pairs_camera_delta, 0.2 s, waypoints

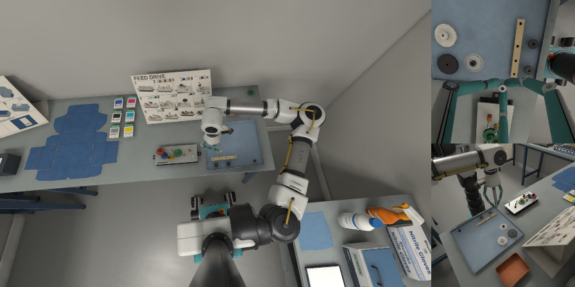R -11 22 925, 1 36 93, -32 89 -34, 9, tips 0 -11 199, 8 5 199, -11 7 199. Base. Camera 1790, 0 -36 -93

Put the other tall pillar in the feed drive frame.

position x=-66 y=+14 z=-4 rotation rx=+0.0 ry=-0.3 rz=+0.1 grip=-9 thumb thumb_x=+0 thumb_y=+7 thumb_z=-3 index index_x=-9 index_y=-6 index_z=-4 middle middle_x=+10 middle_y=-6 middle_z=-4 | base forward=+0 left=+0 turn_left=+0.0
